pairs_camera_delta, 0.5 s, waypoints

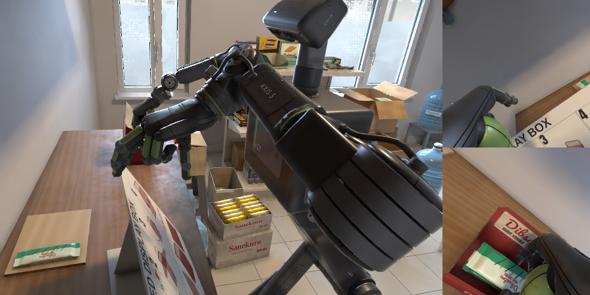R -309 -68 1271, -6 91 42, -97 4 -24, 26, tips 16 19 124, 15 74 125, 6 45 63, -10 43 56, -22 42 51. L -113 38 535, -30 90 31, 89 14 44, 96, tips 16 12 123, 23 -101 126, 6 -106 126, -10 -40 66, -21 -39 59. Base. Camera 597, 7 -91 -42

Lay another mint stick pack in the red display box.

R: position x=-25 y=+54 z=+19 rotation rx=+0.0 ry=+0.0 rz=-0.1 grip=-15 thumb thumb_x=+0 thumb_y=+11 thumb_z=-2 index index_x=+1 index_y=-11 index_z=-2 middle middle_x=+0 middle_y=+0 middle_z=+0 ring ring_x=+0 ring_y=+0 ring_z=+0 little little_x=+1 little_y=-1 little_z=+1 | L: position x=-1 y=+0 z=+0 thumb thumb_x=+0 thumb_y=-1 thumb_z=+1 index index_x=+0 index_y=-4 index_z=-2 middle middle_x=+0 middle_y=+0 middle_z=+0 ring ring_x=+0 ring_y=+0 ring_z=+0 little little_x=+0 little_y=+0 little_z=+0 | base forward=+0 left=+0 turn_left=+0.0
